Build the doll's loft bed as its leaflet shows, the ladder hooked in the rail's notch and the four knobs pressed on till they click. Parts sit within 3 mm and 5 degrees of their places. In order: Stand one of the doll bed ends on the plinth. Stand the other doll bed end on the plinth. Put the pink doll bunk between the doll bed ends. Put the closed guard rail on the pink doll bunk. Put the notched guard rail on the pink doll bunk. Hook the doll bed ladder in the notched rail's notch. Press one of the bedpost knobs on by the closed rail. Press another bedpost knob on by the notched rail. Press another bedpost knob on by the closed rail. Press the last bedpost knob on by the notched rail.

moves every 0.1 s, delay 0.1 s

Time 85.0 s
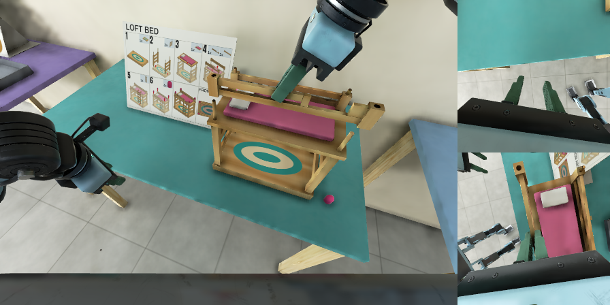C553 R522552318467594512534500594006e609513281 L430601305498594534575524439040e363555251 E500553

Re500498499
hold
hold
hold
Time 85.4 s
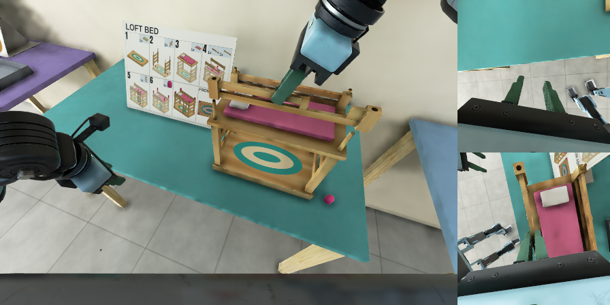C553 R522553318467594512534500594006e609513280 L430600305498594534575524439040e363555251 E500553

hold
R498504501501499501500
R497508502502499501500
R498510502502499501500
R499508501
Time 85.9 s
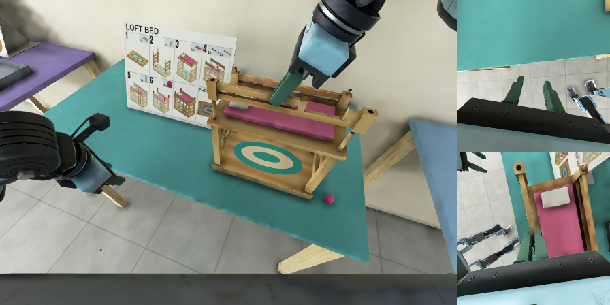C553 R521555319466593513533499594006e610515281 L430600305498594534575524439040e363555251 E500553

R500506500
R500504500
hold
hold
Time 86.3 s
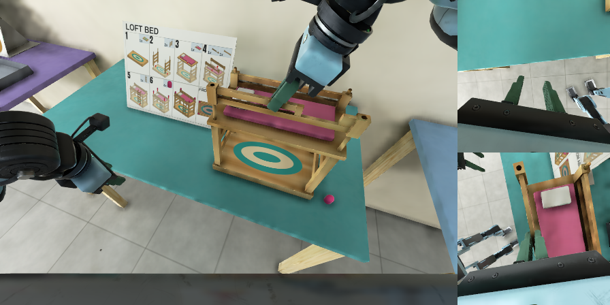C553 R521557319465593513533499594006e610516281 L430600305498594534575524439040e363555251 E500553

R500500500
hold
R500501500
R500507500
R500514500
R500519500
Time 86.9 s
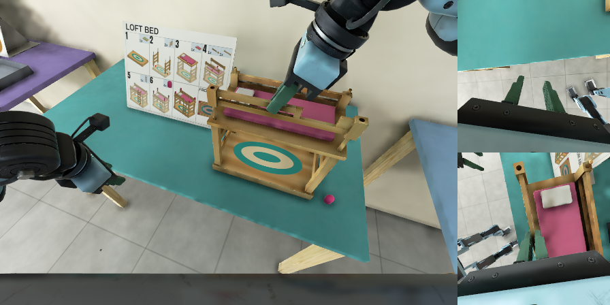C553 R521559319465593513533498594006e610516281 L430600305498594534575524439040e363555251 E500553

R500520500499500500500
R500517500
R500514500e501502500
R500509500e501502500
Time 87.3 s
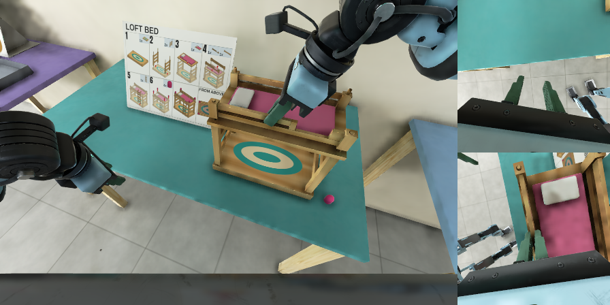C553 R521568319465593513533499594006e611520282 L430600305498594534575524439040e363555251 E500553

R500505500e502503500
Re501501500
hold
R500501500
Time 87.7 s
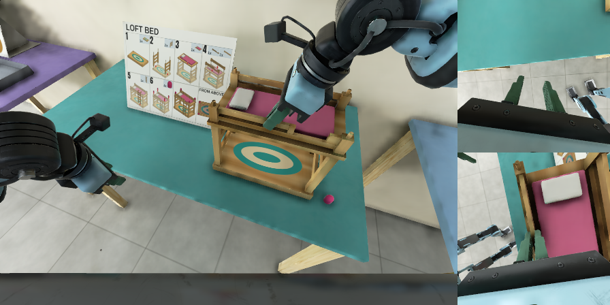C553 R521569319465593513533499594006e611521282 L430601305498594534575524439040e363555251 E500553

hold
R500501500500500500523
hold
hold
hold
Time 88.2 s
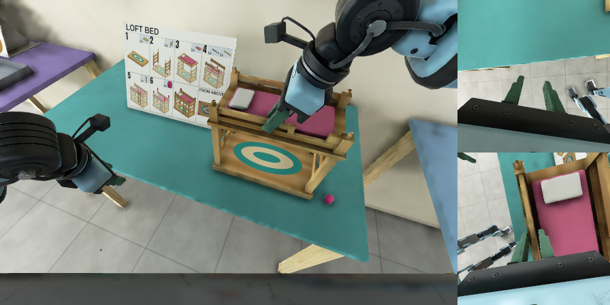C553 R521570319465593513533499594029e611521282 L430601305498594534575524439040e363555251 E500553

hold
hold
R502493500
R504484499
R506477499
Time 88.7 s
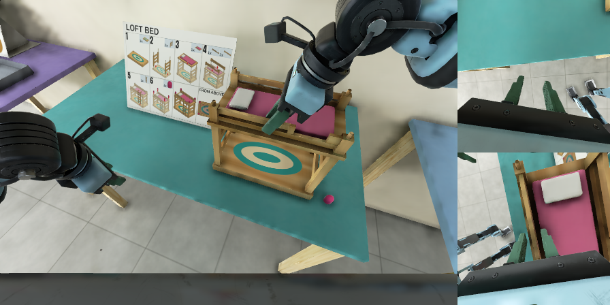C553 R521568319465593513533499594029e612520281 L430601305498594534575524439040e363555251 E500553

R509474501
R517473508
R526474515501500500500
R534474523e511496489
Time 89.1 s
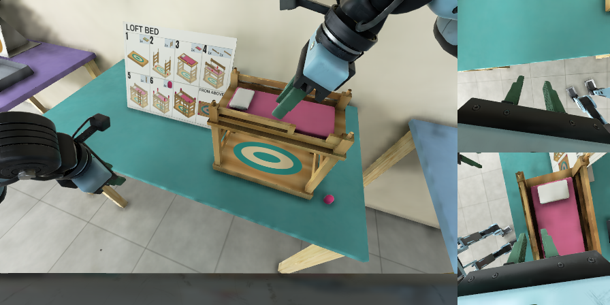C553 R527557321465593513533499594029e615517278 L430601305498594534575524439040e364555251 E500553

R540475528500500500511e510495489
R544481533
R545488536500500500520
R545497538499499500500
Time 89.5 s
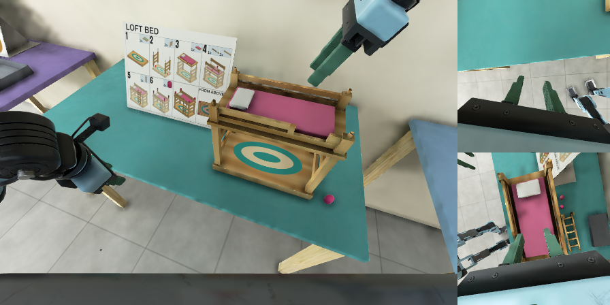C553 R542547332465593513533499594040e617516275 L430601305498594534575524439040e363555251 E500553

R544502539499499500516
R543506540499499501500
R542510540499498501519
R540519537499498500500
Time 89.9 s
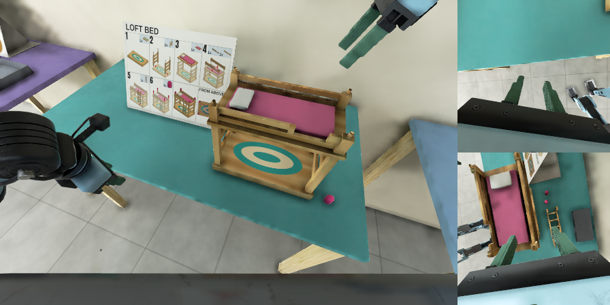C553 R561547348463592511531501595070e616520277 L430601305498594534575524439040e363555251 E500553

R537529533
R530542526
R522551519500500500500
R515557511e502521503
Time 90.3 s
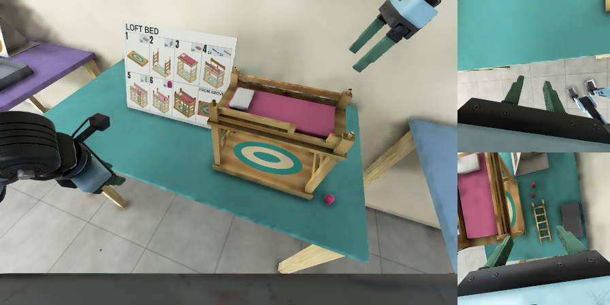C553 R577559362462592509529503596088e611525283 L430601305498594534575524439040e363555251 E500553

R509558505501500499500e507523498
R505559501e508525497
R503560500501500499500
R503556500
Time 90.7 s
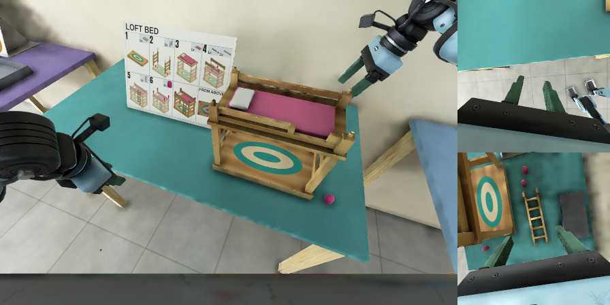C553 R581587365463592509529502596088e613538283 L430600305498594534575524439040e363555251 E500553

R503555499
R503546500501501500500
R502535500
R501523500
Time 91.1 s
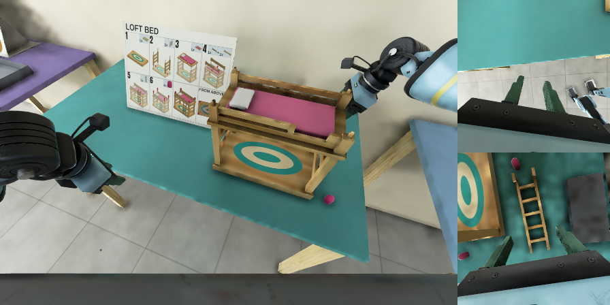C553 R583609365463592510529501596088e613548283 L430600305498594534575524439040e363555251 E500553

R501515500
R500509500
R500505500
R500502500
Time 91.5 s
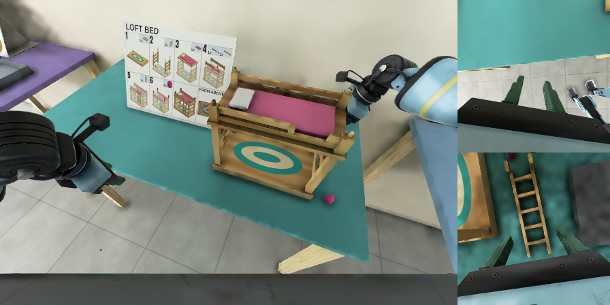C553 R583614364463592511530501596088e613550283 L430600305498594534575524439040e363555251 E500553

hold
hold
R498506500500500499500
R495513501
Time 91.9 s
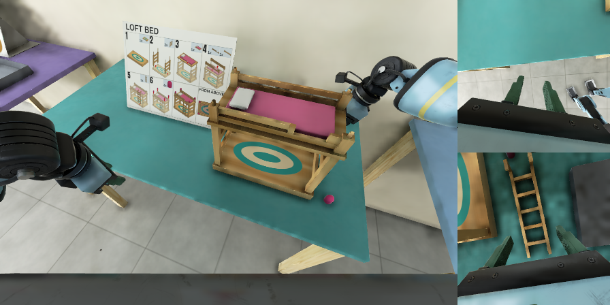C553 R583616365464593511530500596088e612550283 L430600305498594534575524439040e363555251 E500553

R494518501
R494518502
R495514502
R495511501
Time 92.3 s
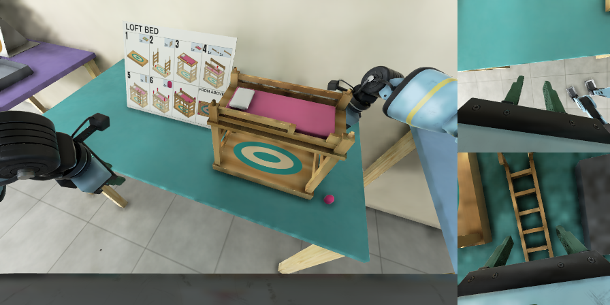C553 R580623365464593510529501596088e610554285 L430600305498594534575524439040e363555251 E500553

R498507501
R499504501
hold
hold
